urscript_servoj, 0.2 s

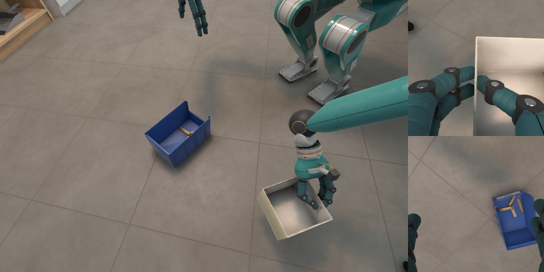R joints 88 72 -40 113 75 -96 -33, 560 -238 401, 0 0 -100, 0 100 0, 126, tips 0 -75 146, 12 74 147, -12 74 147. L joints 95 62 -94 81 -143 78 56, 579 439 178, 17 67 -72, 97 -25 -1, 0, tips 0 7 145, 12 -7 146, -12 -7 146. Torso joints 14. Camera 896 419 763, -25 -50 -83, -84 53 -6
servoj([1.5437, 1.2515, -0.7002, 1.9665, 1.3116, -1.6826, -0.5711]) # right
rq_move(0) # right
set_thumb([0.000, -0.075, 0.146]) # right
set_index([0.012, 0.074, 0.147]) # right
set_middle([-0.012, 0.074, 0.147]) # right
servoj([1.6500, 1.0737, -1.6357, 1.4062, -2.4944, 1.3661, 0.9687]) # left
rq_move(255) # left
set_thumb([0.000, 0.007, 0.145]) # left
set_index([0.012, -0.007, 0.146]) # left
set_middle([-0.012, -0.007, 0.146]) # left
set_torso([0.014])

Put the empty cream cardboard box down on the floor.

servoj([1.5781, 0.9298, -1.6690, 1.1922, -2.5961, 1.2885, 0.9878]) # left
set_thumb([0.000, -0.014, 0.133]) # left
set_index([0.012, 0.009, 0.138]) # left
set_middle([-0.012, 0.010, 0.138]) # left
